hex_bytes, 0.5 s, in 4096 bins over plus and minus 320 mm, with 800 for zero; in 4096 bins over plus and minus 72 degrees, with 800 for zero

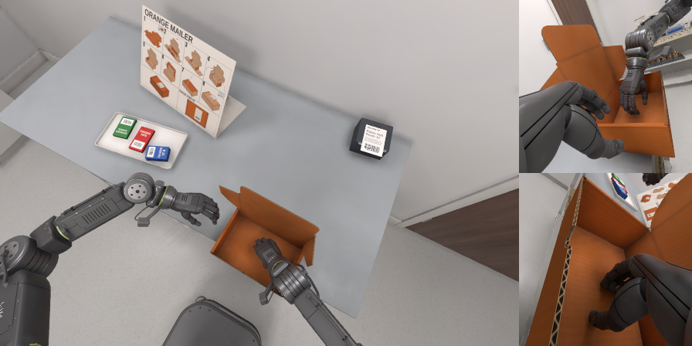R 32 837 65, 0 100 1, -54 -1 84, 36, tips 12 17 104, 17 64 105, 4 67 105, -10 69 103, -23 70 92. L -136 724 152, 37 86 -35, -93 36 -10, 40, tips 13 -13 104, 18 -66 105, 3 -65 106, -11 -66 102, -23 -68 92. Base. Camera 851, 2 92 39, 100 -2 0

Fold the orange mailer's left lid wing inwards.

80080080080080080077B8008008008008008008008008008008008008008008007857BD6DA9C592F48B81A800800800800800800800800800800800800800800800800800800
